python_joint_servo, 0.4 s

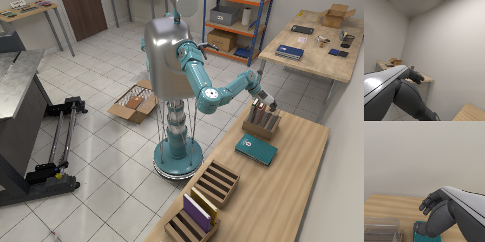R joints -29 79 21 129 33 -76 124, 416 -463 307, 47 19 -86, 31 -95 -4, 28, tips 15 25 124, 24 68 125, 6 68 126. L joints -40 32 8 138 60 -12 28, 336 207 293, 47 -78 -41, -88 -35 -33, 96, tips 15 12 123, 21 -106 124, 4 -106 125. Torso joints 441. Base. Camera -255 -1235 1093, 17 70 -70, 97 -25 -2
right.servo_j([-0.500, 1.384, 0.372, 2.253, 0.577, -1.318, 2.160])
right.gripper.move(0.028)
right.move_thumb(0.015, 0.025, 0.124)
right.move_index(0.024, 0.068, 0.125)
right.move_middle(0.006, 0.068, 0.126)
left.servo_j([-0.702, 0.563, 0.145, 2.409, 1.040, -0.209, 0.494])
left.gripper.move(0.096)
left.move_thumb(0.015, 0.012, 0.123)
left.move_index(0.021, -0.106, 0.124)
left.move_middle(0.004, -0.106, 0.125)
torso.move(0.441)
base.move(0.000, 0.000, 0.000)

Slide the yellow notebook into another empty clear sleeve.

right.servo_j([-0.499, 1.386, 0.371, 2.253, 0.576, -1.320, 2.162])
right.gripper.move(0.029)
left.servo_j([-0.703, 0.563, 0.146, 2.410, 1.040, -0.209, 0.494])
base.move(0.054, 0.026, -0.233)
